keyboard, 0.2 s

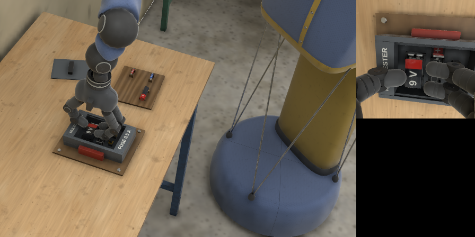R -107 1196 1061, -9 100 3, 94 10 -31, 25, tips 0 -24 159, 15 23 161, -15 23 160. Base. Camera 1243, 8 73 68, 99 -10 0

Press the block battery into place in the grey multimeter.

> d10 r2 s3 l1
